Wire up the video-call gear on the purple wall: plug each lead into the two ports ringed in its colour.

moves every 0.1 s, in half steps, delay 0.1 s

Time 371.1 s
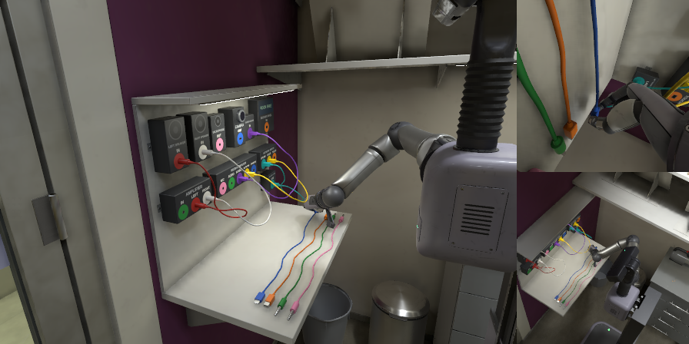C517 R550626525537562569412501547007t513524605i513551606m505537555r492535549e612550495

hold
R516496481502498502500t501508498i501493498
R531494465502492504500
R542496451503480510500i501492497m500500499
R543498445505468516500r500501499
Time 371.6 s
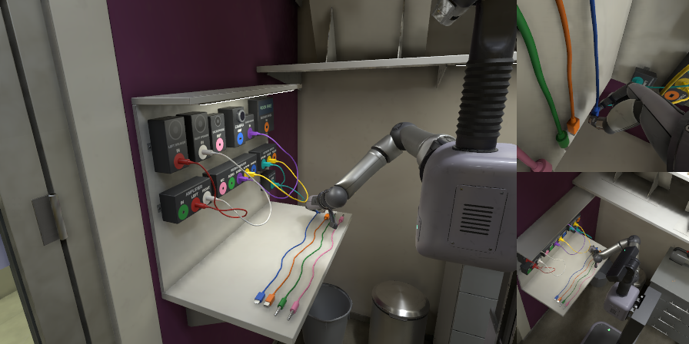C517 R552625522535562570411499545007t513525604i513551606m505537556r492535549e614551495

R539496443504458520500
R533492445506454521500e647560444
R525484446506452523500t500509498e647558428
R522480450508450521500t500508498i501493498m500501499
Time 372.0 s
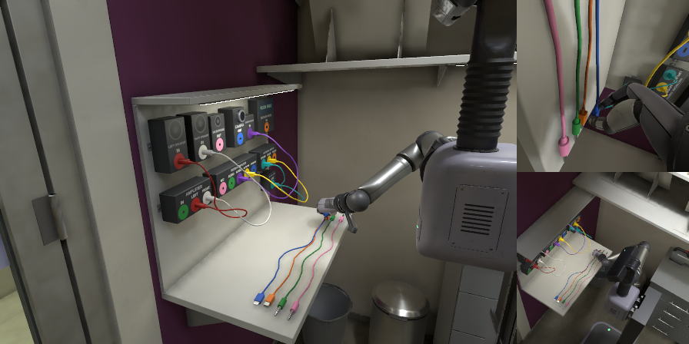C517 R557625514514563577404490526007t513525605i513551606m505537555r492536548e633558491

R520476454508450519500t500510497i501491497r500500499
R518474457509448517500t501511497i501489497
R516472459509448517500t502513496i502488496m500500499
R511472461509446515500t502514496i503486495
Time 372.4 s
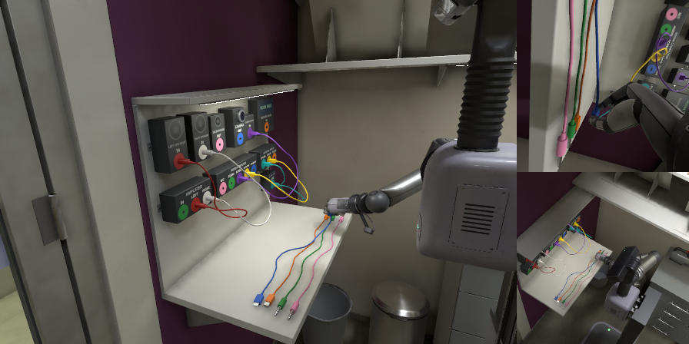C517 R559621507486560579402479499007t513525604i513551606m505538554r492536548e653564478

R509470461509446511500t502515495i503485494
R507470462507446509500t501516495i502484494
R505468464506446504500t501514496i501487495
R503466468506446501500t501512496i501489496
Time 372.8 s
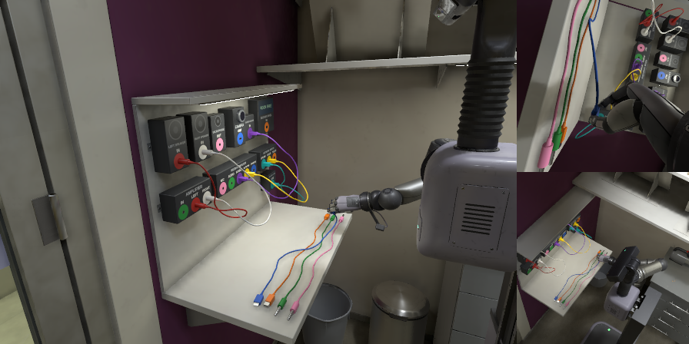C517 R560616502461554574408473471006t513525604i513550606m506538553r492536547e664566466

R501464470504446496500t501511497i502490497
R496460474505446492500t501507498i501493498
R492456475503446490500
R488450479503446488500
